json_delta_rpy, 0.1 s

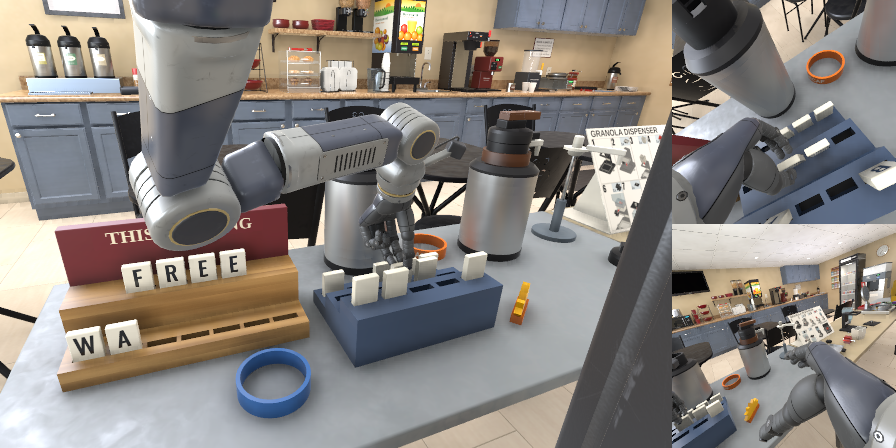R 299 -305 1049, 52 62 -58, 85 -45 28, 96, tips 15 -12 123, 21 106 124, 4 106 125, -13 107 122, -28 104 102. L 473 80 857, -18 -28 -94, -81 -50 30, 21, tips 15 -29 125, 24 -65 125, 7 -65 126, -10 -40 66, -22 -39 59. Base. Camera -141 107 1173, 91 14 -39, 16 -99 2

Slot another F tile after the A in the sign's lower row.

{"left": {"position": {"x": -0.1, "y": -0.2, "z": -4.5}, "grip": 0.13, "thumb": {"thumb_x": 0.0, "thumb_y": -1.8, "thumb_z": 0.0}, "index": {"index_x": 0.0, "index_y": 1.9, "index_z": 0.0}, "middle": {"middle_x": 0.0, "middle_y": 2.3, "middle_z": 0.0}}}
